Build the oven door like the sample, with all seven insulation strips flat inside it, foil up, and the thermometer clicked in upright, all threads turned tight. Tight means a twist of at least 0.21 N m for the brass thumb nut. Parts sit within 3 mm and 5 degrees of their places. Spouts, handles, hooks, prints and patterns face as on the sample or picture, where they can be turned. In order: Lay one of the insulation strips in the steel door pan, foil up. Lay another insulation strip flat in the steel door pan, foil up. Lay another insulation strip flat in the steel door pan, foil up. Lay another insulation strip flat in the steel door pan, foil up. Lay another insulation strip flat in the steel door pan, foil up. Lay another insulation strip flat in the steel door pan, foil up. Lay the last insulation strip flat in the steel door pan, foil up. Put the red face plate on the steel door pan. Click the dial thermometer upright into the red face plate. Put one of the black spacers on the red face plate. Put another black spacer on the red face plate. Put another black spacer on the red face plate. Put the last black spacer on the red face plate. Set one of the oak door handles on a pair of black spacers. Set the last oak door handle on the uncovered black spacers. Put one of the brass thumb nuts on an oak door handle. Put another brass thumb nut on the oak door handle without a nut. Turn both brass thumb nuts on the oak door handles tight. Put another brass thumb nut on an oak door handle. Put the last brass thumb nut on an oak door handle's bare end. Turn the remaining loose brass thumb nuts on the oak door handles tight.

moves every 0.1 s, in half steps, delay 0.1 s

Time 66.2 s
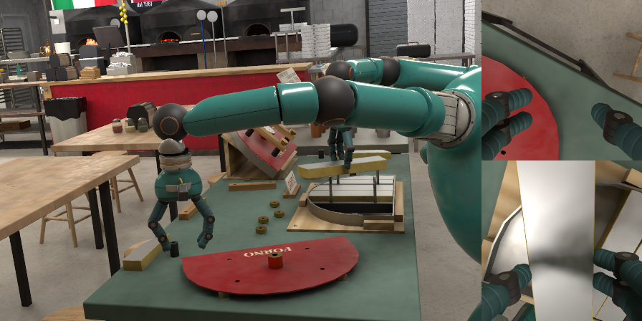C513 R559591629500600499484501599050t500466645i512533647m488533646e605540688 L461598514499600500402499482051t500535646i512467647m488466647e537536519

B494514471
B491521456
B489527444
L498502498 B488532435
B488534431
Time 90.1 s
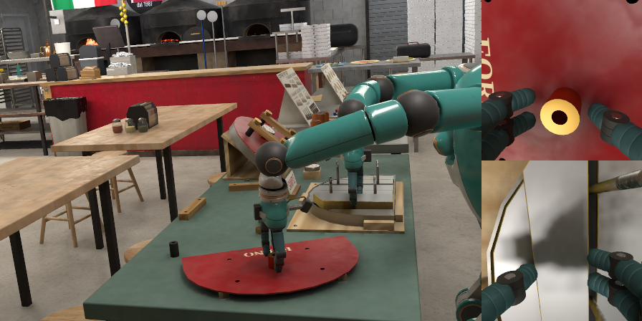C513 R565614620504599516528484595042t500471645i512529647m488529646e596553677 L506623543497598519516519403046t500532646i512469647m488469646e581548534

R498502500494500501500
R499504504489502504500
R499506506487500505500
R500508508485500505500
R501510506485500503500
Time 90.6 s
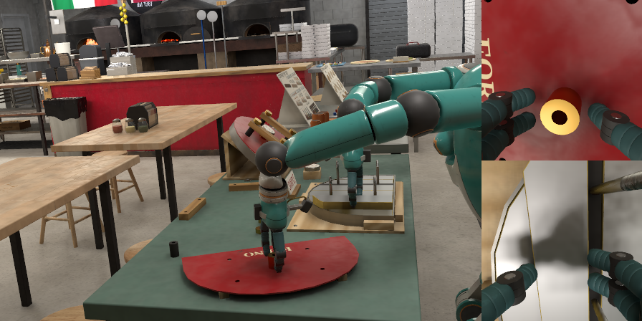C513 R564615620502600509529491595042t500471645i512529647m488529646e595554682 L506622543497598519516519403046t500532646i512469647m488469646e581548534

R501512506487500503500
R501510504
hold
hold
hold
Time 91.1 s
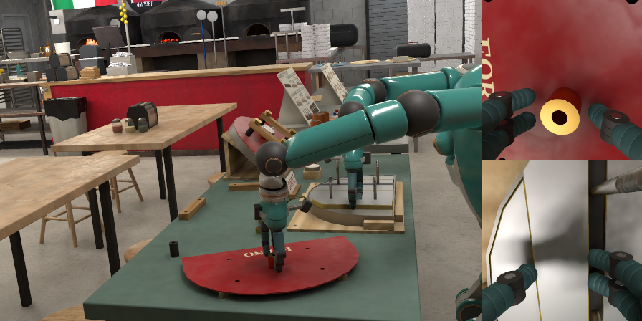C513 R564618621499600500529500596042t500471645i512529647m488529646e594556689 L506622543497598519516519403046t500532646i512469647m488469646e581548534

R500500500t500506499i500495499m500495499 Lt500495500i500506500m500505500
Rt500501500i500499500m500499500
Rt500499500i500502500m500502500 Lt500495500i500506500
Rt500498500i500503500m500503500 Lt500495500i500506500m500505500
Rt500497500i500504500m500504500 Lt500495500i500506500m500505500
Rt500497500 Lt500495500i500506500
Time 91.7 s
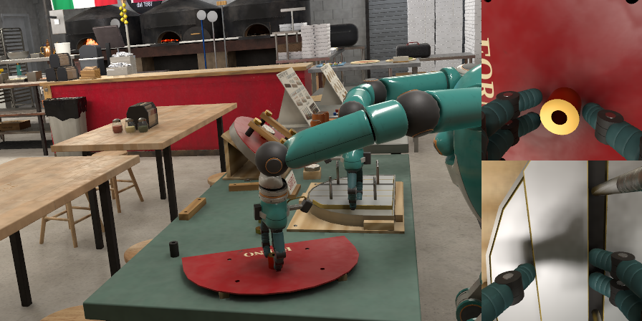C513 R564618621499600500529500596046t500468646i512531647m488531647e594556689 L506622543497598519516519403034t500526646i512476647m488475646e581548534

Rm500501500 Lt500499500i500506500m500505500
Li500506500
Li500501499m500504500
Li500500499m500505500
hold
Rt500499500 Lt500491497i500508498m500504498
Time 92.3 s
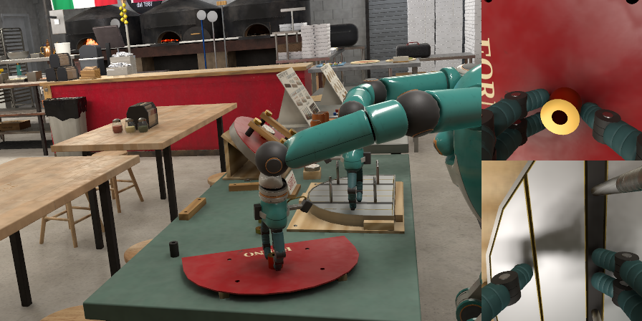C513 R564618621499600500529500596051t500466646i512534647m488534647e594556689 L506622543497598519516519403026t500525646i512481647m488482647e581548534

Lt500477491i500519494m500515494
Lt500470486i500524490m500521490
R502498500 L500496500
R502492500 L500490500i500524490m500521491
R500482500 L500480500t500470485i500525489m500523490
R500470502 L500464502t500466482i500528487m500526488
R500458508500502500500 L503444507500500502500t500463479i500530484m500528486
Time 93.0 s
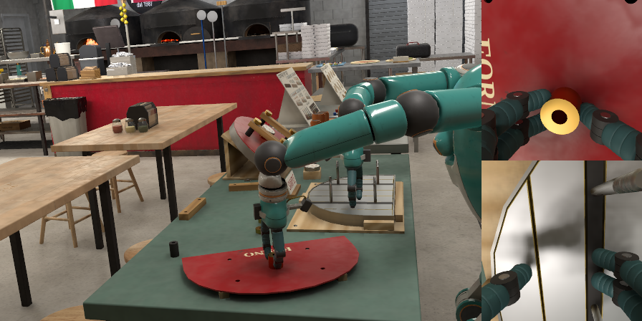C513 R564615621499600500529500596052t500465646i512534647m488534647e594555689 L506622543497598519516519403022t500522645i512483647m488483646e582548534

R501448515500504500500 L509430514500504502500i500531484m500529485
R500442527500506500500 L515416526500508502500i500532483
R499442541500512500500 L521416535500516502500t500464480
R496448554498520500500 L526424547498524502500
R496456565498524500500 L534436557498534502500
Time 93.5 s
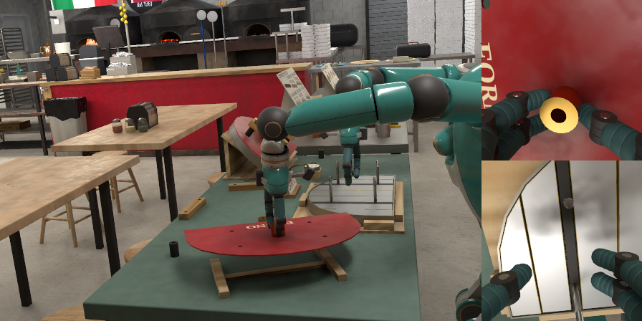C513 R563601628499600500536500593052t500465646i512534647m488534647e594547695 L509604549498599517507517402021t500521644i512482647m488484646e585540532

R494464570500528500500 L537444564498538502500
R494472572500530498500 L538450568496542501500
R493478574500530498500 L540456569496542501500
R493484576500530500500 L539460570498542502500
R495488577500530500500 L541466571498542500500
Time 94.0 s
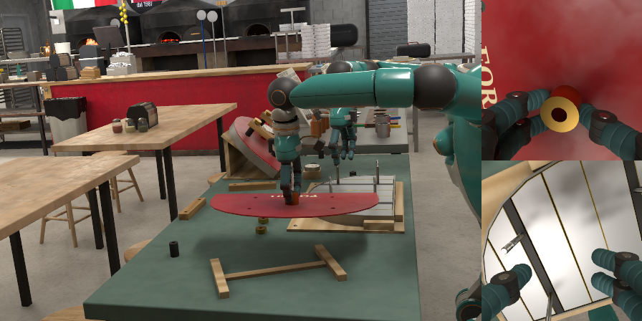C513 R561592647499600500560501580052t500465646i512534647m488534647e595543711 L519593566502599512471512405020t500521644i512482647m488485646e588535530

R495490577500530500500 L543468573498542498500e493486513
R492492578500532500500 L542472575498542498500e490486516
R492494578500530498500 L543474573498542500500e488488518
R493496576500530498500 L543476573500542498500e485488521
R493496576500530500500 L542476575500542498500e482490525
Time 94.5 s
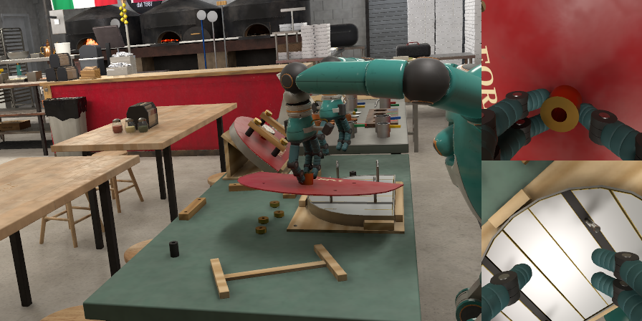C513 R558590670500600500582500557052t500465646i512534647m488534647e600542731 L532587588506600507433510426020t500520644i512482647m488485646e586531535

R494500579500530500500 L542480575498542498500t500465481i500533482e479492528
R494502579500530500500 L542482575499542496500e476492534
R492502578500530500500 L542482575501542496500e475490537
R492504578500530500500 L543484573501540496500e475492539
R492504578500530500500 L543486573501540494500e473492545
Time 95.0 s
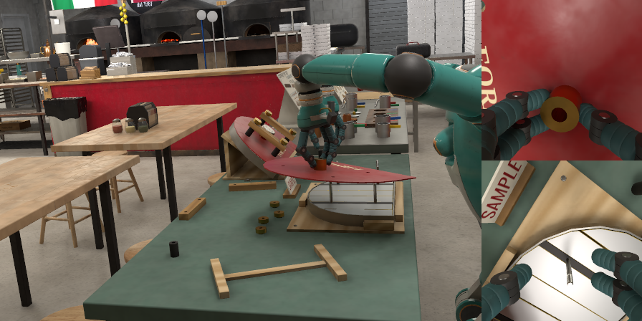C513 R556591692500600499595500532052t500465646i512534647m488534647e608542745 L543584608510599503410511458020t500521644i512482647m488485646e579529544

R492504578500530500500 L542488575501542494500e472492551
R493504576500532500500 L542490575501542494500e472496553
R493502576500532500500 L542488575503542495500e473496557
R492506578500530500500 L542494575502542492500e475498558
R492508578500530500500 L542496575502540492500e476500562
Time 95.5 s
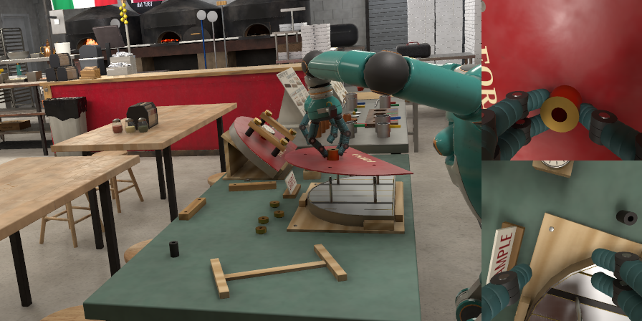C513 R554592711500600499600500506052t500465646i512534647m488534647e614543753 L554584627515599499401515492020t500521644i512482647m488485646e573528555

R491506576502528500500 L541496573502538492500e477502565
R493508576502526500500 L539500570501534494500e481502563
R492504572500520500500 L537502564503524495500e487500559
R493506566500514500500 L534506557503516497500e488506551
R495506556500508500500 L526510547500510498500e492504543
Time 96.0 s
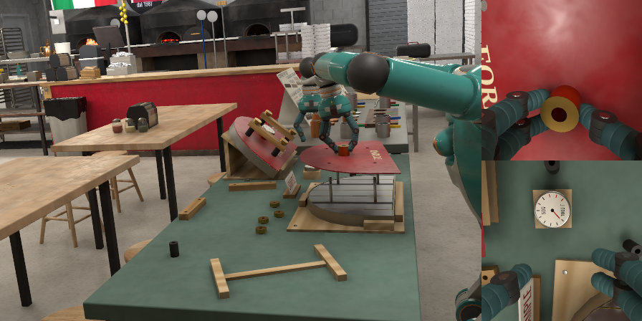C513 R552594733500600499598500482052t500465646i512534647m488534647e621544760 L565587647519598495405519523020t500521644i512482647m488485646e566530575

R496506544 L519514535500504498500e494504534
R497500532 L513512523500502498500t500466482e495508521
R499506520 L508512510e495512513
R500498510 L502500502e499502504
Le502494500
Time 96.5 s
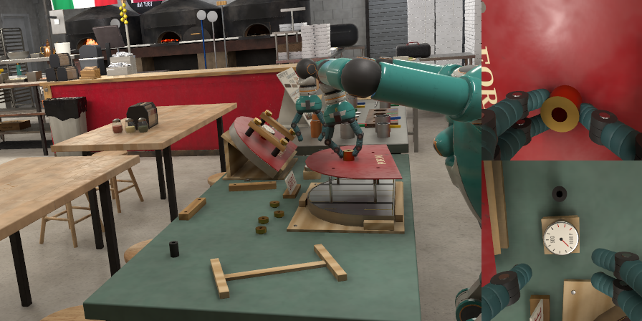C513 R551595741500600499598500480052t500465646i512534647m488534647e622545762 L568592653519598495405519526020t500521644i512482647m488485646e565532580

R502502500
hold
hold
R500508500t500492500i500508500m500508500 L502492500498502498500i500534481
R500518498t500491500i500509500m500509500 L502494500498506498500
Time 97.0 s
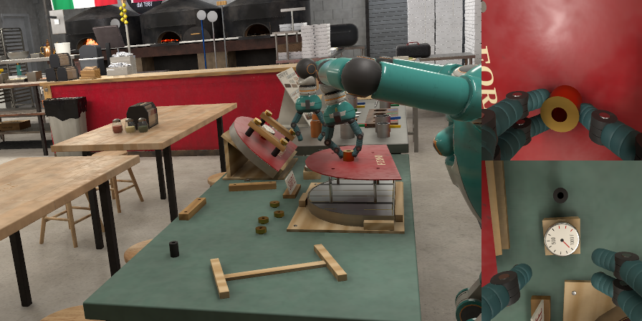C513 R551595741500600499598499480052t500465646i512534647m488534647e622545762 L568592653519598495405520526020t500521644i512482647m488485646e565532580

R502538498502502500500m500508500 L503498503499512496500
R502554498 L503502505499516494500
R500570498 L502508502499512496500
R500578498 L502512500498508498500
R502570498 L502512500
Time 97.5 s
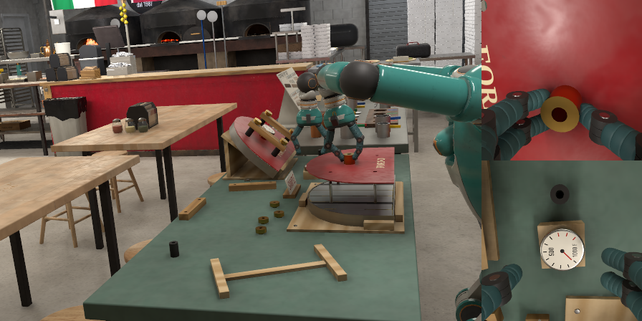C513 R551609741500600500598500480069t500456646i512542647m488542647e622550762 L569595653521597492409522535020t500521644i512482647m488485646e564534582

R502556500 L502508500
R502538500 L500504500
R500524500 L500502500
R500510500
hold
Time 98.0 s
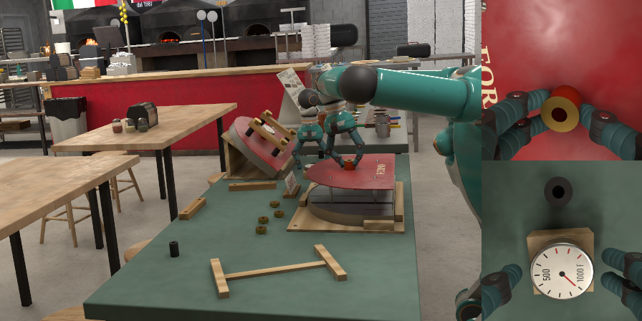C513 R551621741500600500598500480069t500456646i512543647m488542647e622556762 L569599653521597492410523536020t500521644i512482647m488485646e564536583

hold
hold
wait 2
R502498498 Lt500466483m500528484
L502490500
hold
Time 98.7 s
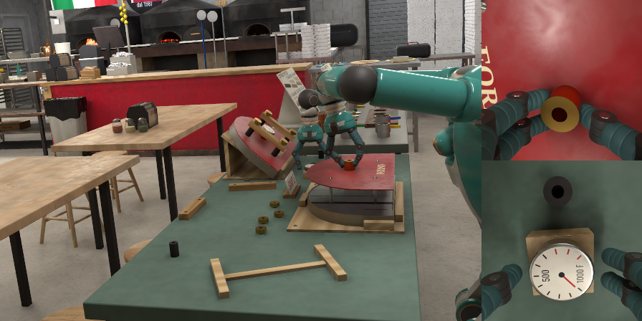C513 R551621741500600500598500479069t500456646i512543647m488542647e622557762 L569599653521597492410523536020t500521645i512482647m488485646e564536583

R500498500
L500490500
hold
L500496500
L500502500
L500512500
L500518500
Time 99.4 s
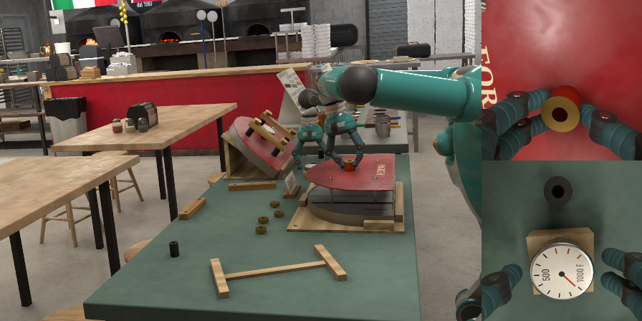C513 R551621741500600500598500480069t500456646i512543647m488542647e622556762 L569600653521597492410523536020t500521645i512483647m488485646e563537583

L502526500
L502528500
L500530500
L500526500
L500524500e499508506
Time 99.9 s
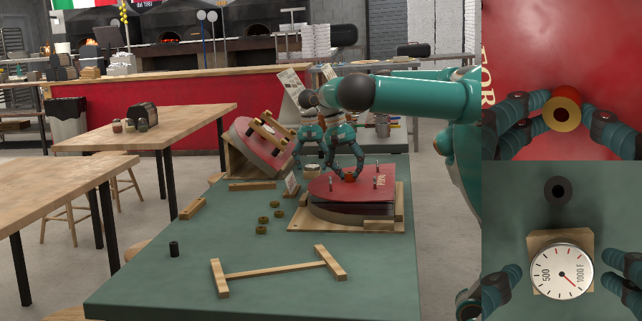C513 R551621741500600500598500480069t500456646i512543647m488542647e622557762 L569610653521597492410523536020t500522645i512483647m488486646e562543583

L500518500e499506504
L500510500e500506502
L500504500e500504502
L500496500e500500502
Le500498502
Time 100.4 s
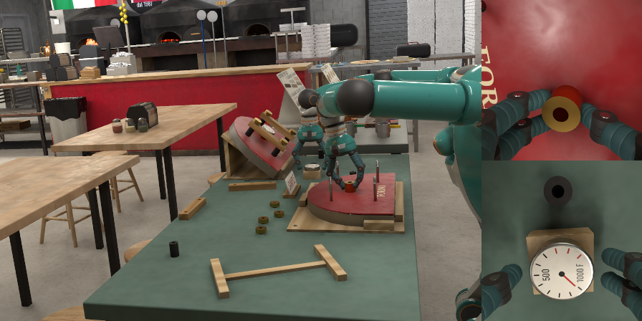C513 R551621741500600500598500480069t500456646i512543647m488542647e622556762 L569616653521598492410522536020t500522645i512483647m488486646e562544584

L500492500498502498500
L500492500
hold
Rt500504500i500496500m500496500 L502500498500500500500t500473488i500526487m500520490
Rt500505500i500495500m500495500 Lt500490497i500510496m500507497
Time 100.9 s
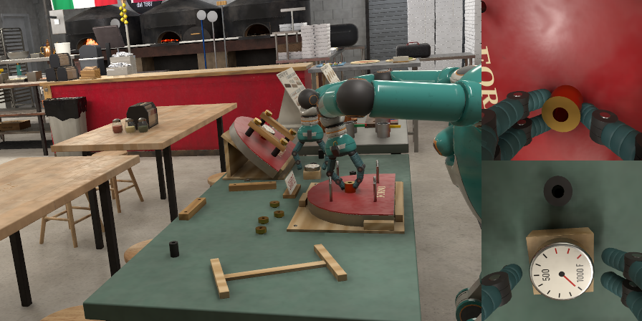C513 R551621741500600500598500479069t500456646i512543647m488542647e622557762 L569616653520598491410522537020t500522645i512483647m488486646e562544584

Rm500495500 Lt500501500i500499500m500499500
Rt500505500i500495500m500495500 Lt500502500i500498500m500498500
Rt500505500i500495500m500495500 L500500500t500503500i500497500m500497500
Rt500505500i500495500m500495500 Lt500503500i500496500m500496500
Rt500505500i500495500m500495500 Lt500508500i500491499m500489500
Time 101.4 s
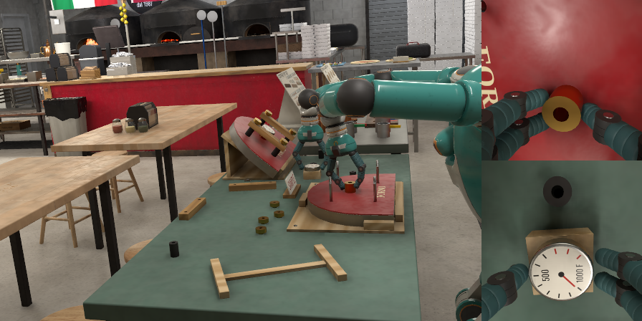C513 R551621741500600500598500479054t500464646i512535647m488535647e622557762 L569616653520598492410522537027t500525645i512480647m488482646e562544584

Rt500505500i500495500m500495500
Rt500501500i500499500m500499500 Lt500503500
Rt500513497i500491498m500491498 Lt500498500i500498500
Rt500525492i500481495m500482495
Rt500534487i500474492m500474492
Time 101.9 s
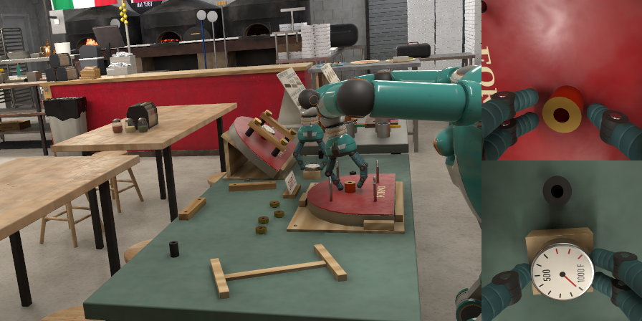C513 R551621741500600500598500480048t500467646i512532647m488532647e622557762 L569616653521598491410522537041t500530645i512472646m488472646e562544584

R500496500 L500498500
R500488500i500473492m500473492 L500494500
R500476500 L500488500
R500452498 L500476500
R502432492 L500466500
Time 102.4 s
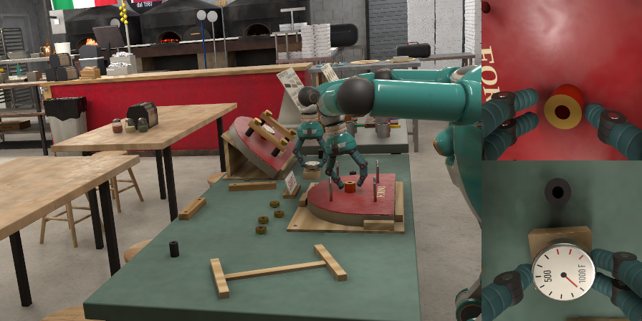C513 R551618741500600500598500479046t500469645i512532647m488532646e622556762 L569614653521597491410522537040t500529645i512472646m488472646e562544584

R504418472e495454493 L500454498
R508418448500502500500 L501442496
R511426425 L496434489
R515444409500502498500 L491436475502500502500
R516454403500504498500 L485442460503500507500
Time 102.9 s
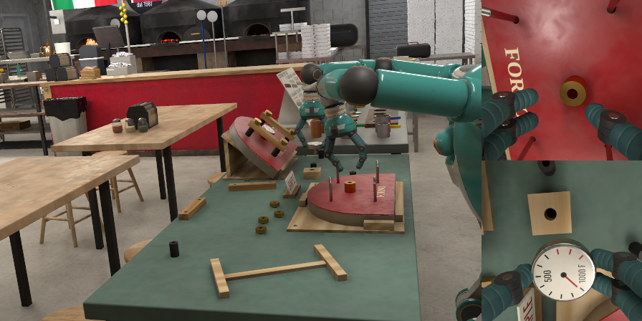C513 R553597728500600500598500479046t500469645i512532647m488532646e621546760 L568600651520598492410522537040t500529645i512472646m488472646e564537582

R515462397 L481452447502500509500
R516470395500502500500 L480466436502500509500
R516476395500504500500 L477478431504500509500
R516480395 L473488428504500509500e523490427
R516482393498502500500 L473494428503500507500e528492431
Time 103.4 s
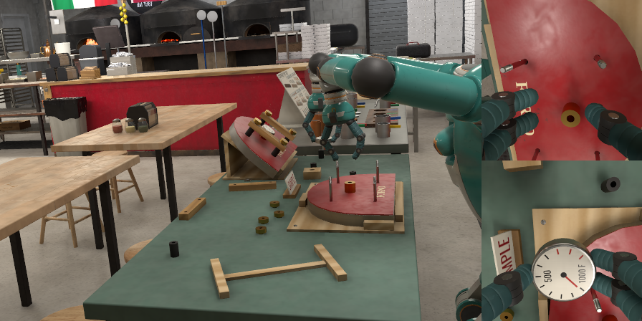C513 R557589700500600501597500475046t500469645i512532647m488532646e612541750 L563590635512599495408513538040t500529645i512472646m488472646e568531566

R516486393498504500500 L475500429503500507500
R516490393 L475502429504500509500
R516494393500502500500 L473504428504500509500
R517496391500502500500 L475506429502500509500
R517502391500504500500 L478506435503500507500
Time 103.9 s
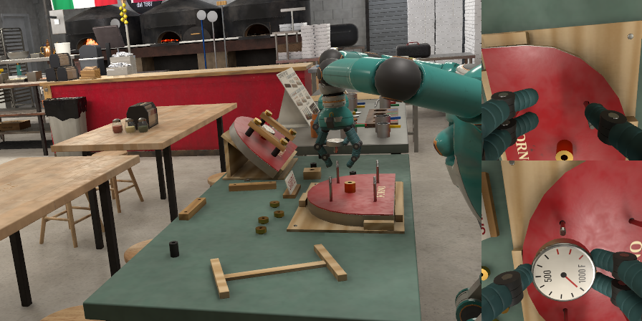C513 R562586670501600500596500473046t500469645i512532647m488532646e602538734 L555590616505600499408505538040t500529645i512472646m488472646e576531547

R515510397 L480506444503500507500
R512520412e482500434 L482506453
R510526430 L486506464
R507526459 L491504475
R504522482 L495502487
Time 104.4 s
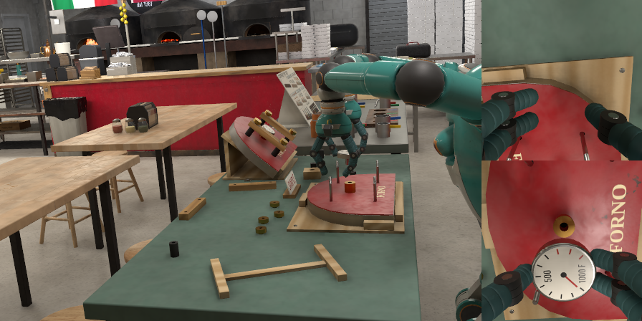C513 R565591646501600501596499472046t500469645i512532647m488532646e596539713 L550592602501600501408501538040t500529645i512472646m488472646e585533535

R501512496 L497500495
R500504500498500500500
hold
hold
R503506507
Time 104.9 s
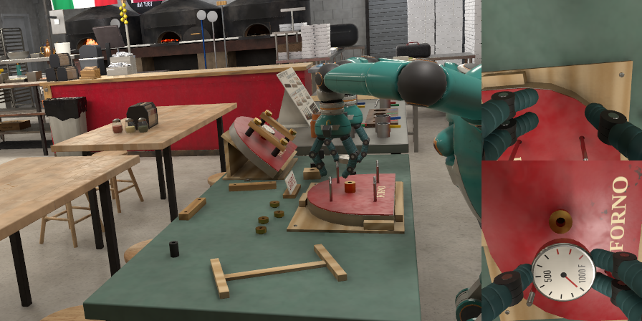C513 R565593645501600500596499471046t500469645i512532647m488532646e595540713 L550592602501600500408501538040t500529645i512472646m488472646e585533534

R503514513
R506526526500502500500
R507534534
R505536530
R506534520
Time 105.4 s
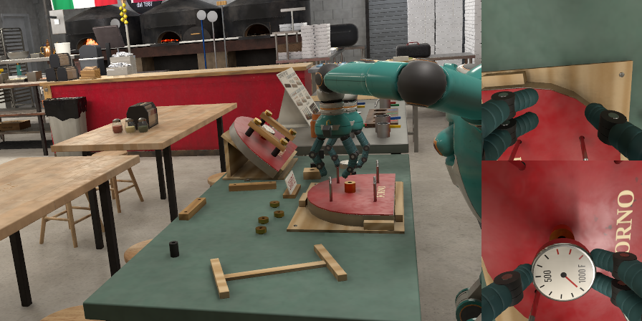C513 R567600652501600500596499471046t500469645i512532647m488532646e596544720 L550592602501600500408501538040t500529645i512472646m488472646e585533535

R502526509 L500500498
R500520502
R500516500
R502514500
R500512500
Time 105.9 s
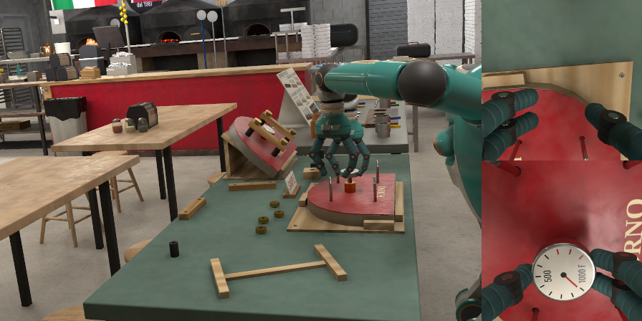C513 R567605653501600500596499471046t500469645i512532647m488532646e596546721 L550592601501600500408501538040t500529645i512472646m488472646e585533534

R500512500
hold
hold
hold
R500510500
R500514500
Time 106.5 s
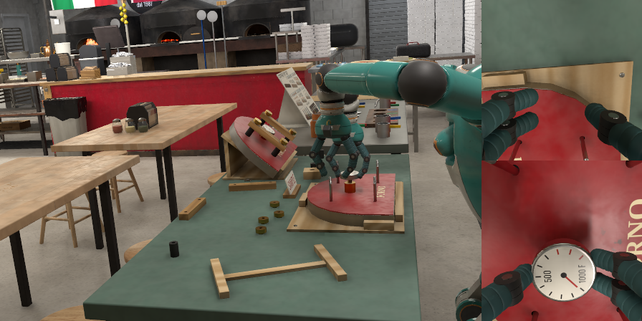C513 R567606653500600500596500471046t500469645i512532646m488532646e596547721 L550592601501600500408501538040t500529645i512472646m488472646e585533534

R500520502
R500520502500500498500
R500522502
R500526502
R502530502
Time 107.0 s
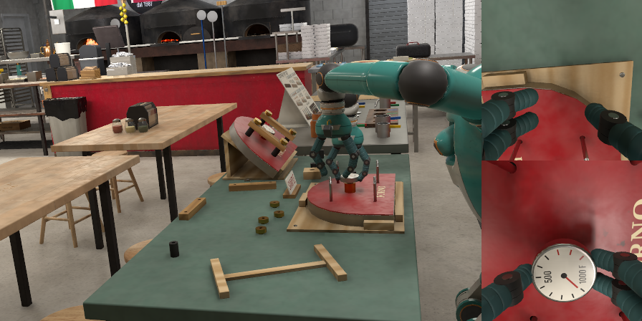C513 R567609653501600500596499471046t500469645i512532646m488532646e596549721 L550592601501600500408501538040t500529645i512472646m488472646e585533534

R500530502
hold
hold
R500510502
R502500502
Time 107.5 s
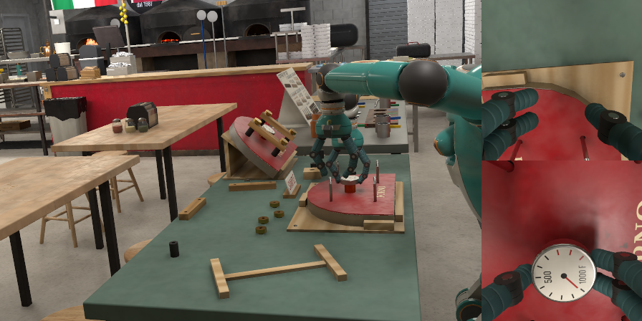C513 R567611653501600500596499471046t500469645i512532646m488532646e596550721 L550592601501600500408501538040t500529645i512472646m488472646e585533534

R502500502
R500500502
hold
hold
R500498502
R500496502
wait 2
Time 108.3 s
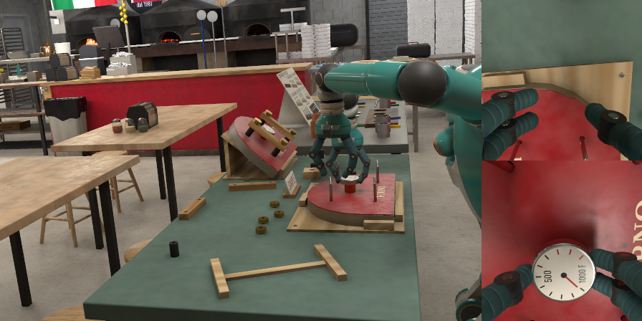C513 R567610653502600500596499471046t500469645i512532646m488532646e596550721 L550592601501600500408501538040t500529645i512472646m488472646e585533534

hold
Rt500517495i500486497m500486497 Lt500498500i500501500m500501500
R500494502t500501500i500499500m500499500 Lt500492498i500506499m500505499
Rt500499500i500501500m500501500 Lt500497500i500502500m500502500
R500494500t500498500i500502500m500502500 L502500502t500492498i500507499m500506499
R500488500t500497500i500503500m500503500 L504500511t500504501i500499501m500499501
R502480502t500493500i500507500m500506500 L505500522t500504501
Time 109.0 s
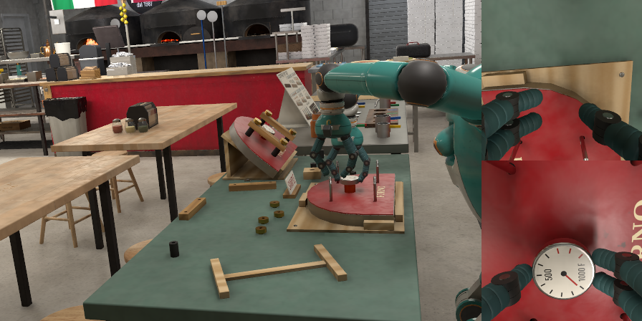C513 R567609653501600500596499471052t500466645i512535647m488535647e596549721 L550592602501600500408501538029t500522644i512477646m488476646e585533535

R501464513t500493500i500506500 L512498540
R502450525 L517498559i500498500e472488541
R503444552i500501500 L523496581
R503448579 L526496594
R505460595 L528496601
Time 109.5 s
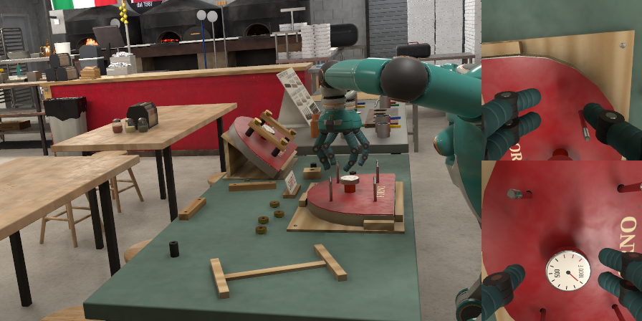C513 R567597661501600500596499471064t500459645i512540647m488540647e598543726 L554591617501600500408501538036t500527645i512474647m488474647e579531543

R506472600 L528496601
R506482602 L529496599
R506486602 L531498599
R505490604 L528496601e478490596
R505492604 L528498601e486488599
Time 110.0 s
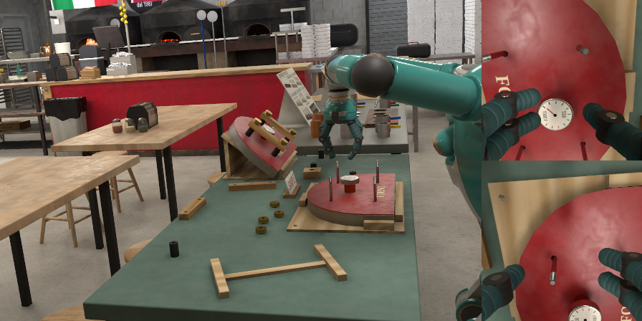C513 R569590692501600500596499471064t500459645i512540647m488540647e613540751 L563590647501600499408501538036t500527645i512474647m488474647e567530572

R505494604500500500500 L530498601
R505496604 L530500601502500500500
R505498606 L528498601
R505500606 L528500601
R505502604e559492538 L528502601
